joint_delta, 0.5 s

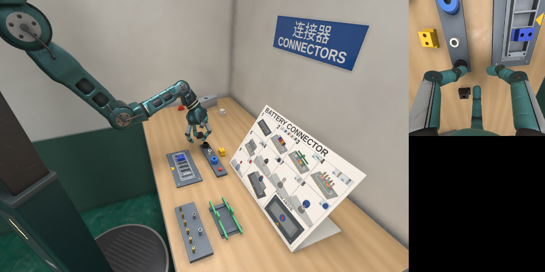R joints 30 22 83 -29 -80 -131, 450 -273 875, -2 3 -100, -16 99 3, 45, tips 0 -31 153, 26 15 153, -27 16 152. Torso joints 745. Base. Camera -267 -639 1432, 75 34 -56, 40 -92 -2

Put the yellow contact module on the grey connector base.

R623632233521687468500i500500500m500500501 B500500500
